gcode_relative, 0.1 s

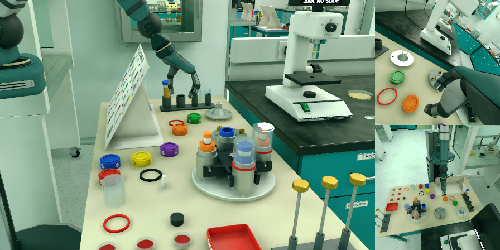R 549 -208 160, -4 12 -99, 84 -54 -10, 47, tips 15 15 125, 22 78 125, 4 78 126. Base. Camera 67 -1152 485, 43 81 -39, 88 -47 0

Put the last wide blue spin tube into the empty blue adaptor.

G91 G1 X5.6 Y23.1 Z-0.9 A0.5 B0.4 C1.6 S47.4
